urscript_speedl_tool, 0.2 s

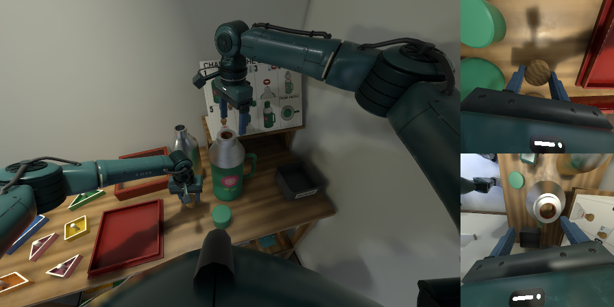R 7 298 432, 1 100 -1, -53 1 85, 90. L -154 605 356, 0 100 -1, -100 0 -6, 47. Base. Camera 679, 0 71 71, 100 0 0

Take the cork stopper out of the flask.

speedl(in_tool([0.022, 0.092, 0.092, 0.00, 0.00, 1.24]), a=5) # right
rq_move(47) # right
speedl(in_tool([0.001, -0.001, 0.106, 0.04, -0.02, -0.04]), a=5) # left
rq_move(173) # left
set_base([0.000, 0.000, 0.00])
